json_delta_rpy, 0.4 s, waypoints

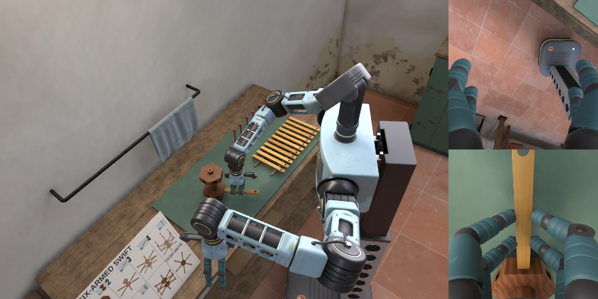R 454 -113 69, 1 2 -100, -2 100 2, 12, tips 19 -14 130, 19 14 131, -19 14 131, -19 -14 131. L 390 419 482, 0 0 -100, 0 -100 0, 112, tips 19 66 131, 19 -66 131, -19 -66 131, -19 66 131. Base. Camera 199 839 1404, 20 -65 -73, -98 -17 -11

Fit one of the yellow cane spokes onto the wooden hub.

{"right": {"position": {"x": 1.6, "y": -0.1, "z": 0.0}, "rotation": {"roll": -0.4, "pitch": 0.1, "yaw": -0.2}, "grip": 0.19, "thumb": {"thumb_x": 0.0, "thumb_y": -5.1, "thumb_z": 0.5}, "index": {"index_x": 0.0, "index_y": 6.0, "index_z": 0.5}, "middle": {"middle_x": 0.0, "middle_y": 5.1, "middle_z": 0.5}, "ring": {"ring_x": 0.0, "ring_y": -6.0, "ring_z": 0.5}}, "left": {"position": {"x": -0.4, "y": -0.9, "z": 0.4}, "rotation": {"roll": 0.0, "pitch": -0.1, "yaw": 0.0}}, "base": {"forward": -0.1, "left": 0.2, "turn_left": 0.0}}
